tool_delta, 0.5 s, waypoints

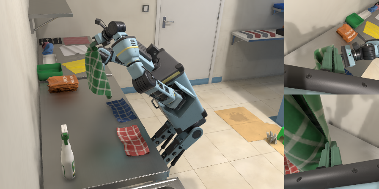R -294 713 1578, -25 30 -92, -97 -1 25, 2. L -259 494 1527, -69 59 43, 53 0 85, 2. Base. Camera 1887, 2 46 89, 100 -3 0

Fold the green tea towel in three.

R500499500500500501498 L500500500500500500498 B500500500
